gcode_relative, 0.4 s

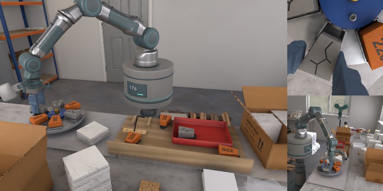R 663 -278 871, 5 -13 -99, 88 47 -2, 51. Base. Camera 1157 610 1353, -79 -44 -42, -49 87 -1

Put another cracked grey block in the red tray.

G91 G1 X0.4 Y-3.1 Z17.8 A2.9 B0.7 C0.0 S41.4
